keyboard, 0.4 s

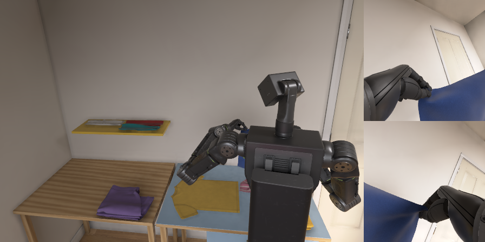R 560 616 1325, -2 65 76, 32 -72 62, 0, tips 10 35 105, 14 42 105, 3 40 106, -11 38 102, -24 40 92. L 345 616 1436, 82 54 19, -32 71 -62, 0, tips 12 -34 106, 20 -40 105, 6 -39 106, -8 -36 47, -18 -35 43. Base. Camera 1906, -2 36 93, 100 5 0

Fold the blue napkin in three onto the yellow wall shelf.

B -3 47 0.9
